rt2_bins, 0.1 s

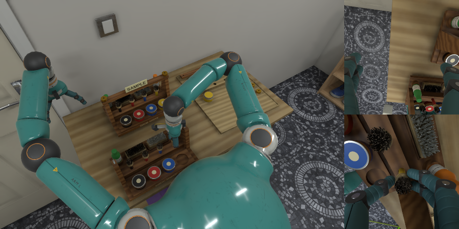R 347 -74 99, 4 -3 -100, 91 -41 5, 20, tips 0 -19 146, 12 17 147, -12 19 147. L 645 238 224, 0 0 -100, 0 -100 0, 126, tips 0 75 145, 12 -74 147, -12 -74 147. Base. Camera -68 218 924, 51 -35 -79, -58 -82 -1

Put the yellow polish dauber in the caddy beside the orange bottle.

0 128 128 136 128 128 128 199 128 126 128 128 130 128 128 130 128 128 128 128 128 128 128 0 128 128 128 128 128 128 128 128 128 128 128 128
